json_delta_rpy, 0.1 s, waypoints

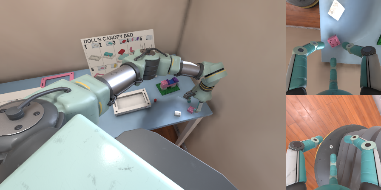R -93 -237 425, -54 12 -83, 23 97 -1, 60, tips 0 -38 147, 33 19 147, -33 19 147. L 557 21 847, 0 0 -100, 11 99 0, 50, tips 0 33 146, 29 -16 146, -28 -16 147. Base. Head 34 54. Camera 85 40 1459, 49 33 -81, 56 -83 0

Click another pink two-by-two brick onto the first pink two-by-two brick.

{"right": {"position": {"x": -0.6, "y": 0.2, "z": 0.0}, "rotation": {"roll": 0.2, "pitch": 0.6, "yaw": 0.1}, "thumb": {"thumb_x": 0.0, "thumb_y": -1.4, "thumb_z": -0.2}, "index": {"index_x": 0.1, "index_y": -0.4, "index_z": 0.1}, "middle": {"middle_x": -0.1, "middle_y": -0.4, "middle_z": 0.1}}, "left": {"position": {"x": -0.5, "y": 0.7, "z": -1.8}, "rotation": {"roll": -0.1, "pitch": -0.1, "yaw": -0.4}, "grip": 0.34, "thumb": {"thumb_x": 0.0, "thumb_y": -0.4, "thumb_z": 0.2}, "index": {"index_x": 0.4, "index_y": 0.0, "index_z": -0.5}, "middle": {"middle_x": 1.0, "middle_y": 0.8, "middle_z": -0.3}}, "base": {"forward": 0.2, "left": -0.1, "turn_left": 0.0}, "head": {"pan": -0.3, "tilt": 0.0}}
